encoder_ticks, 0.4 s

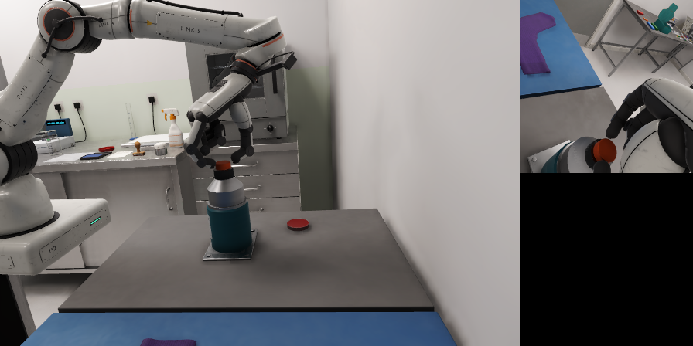R joints -10 35 68 -74 141 93, 607 7 187, -1 -1 -100, -75 -66 2, 21, tips 24 36 154, 25 95 156, 9 63 90, -15 60 81, -31 59 73. Torso joints 507. Base. Camera 823 -668 370, -19 94 -28, 98 18 -8
1934,2450,2821,1205,3650,3110,21,24,36,154,25,95,156,9,63,90,-15,60,81,-31,59,73,507,0,0,2048

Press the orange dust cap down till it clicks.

1927,2480,2759,1182,3701,3081,22,24,36,154,24,97,156,9,62,104,-14,59,91,-31,57,82,507,0,0,2048
